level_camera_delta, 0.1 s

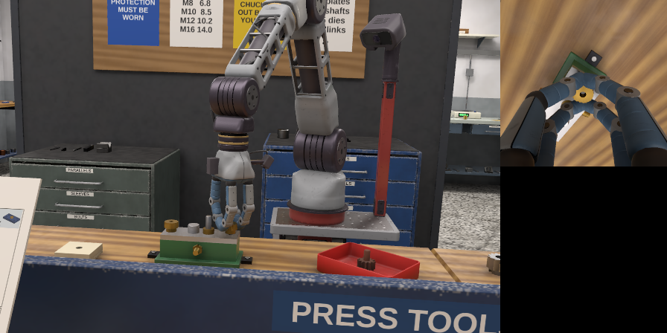R -29 284 985, 0 100 -1, 50 -1 -87, 0, tips 20 -3 144, 18 3 145, -18 2 145, -18 -3 144. Camera 363, 1 17 99, 100 -3 0

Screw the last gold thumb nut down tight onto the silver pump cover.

R500499501500556500500t499510494i500481489m500482489r500518490
